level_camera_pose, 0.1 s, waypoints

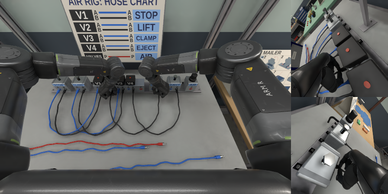R 79 531 390, -18 98 -4, 98 17 -6, 0, tips 15 38 106, 19 53 109, 7 45 62, -10 44 56, -23 42 50. L -200 532 381, 18 98 -6, 98 -18 10, 0, tips 17 -37 107, 19 -53 108, 6 -45 62, -11 -44 56, -22 -42 51. Base. Head 0 54. Camera 1423, 0 82 58, 100 0 0
R520633348482598496598517494000t500500500i500500500m500500500r500500500l500500500 L450633345518598494598482510000t500500500i500500500m500500500r500500500l500500500 B500500500 E500500

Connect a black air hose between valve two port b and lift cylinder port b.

R520633347483598496598517495000t506524484i506477481m500500499 L450632347518598495598482509000t504475483i505522482r500500499 E499500
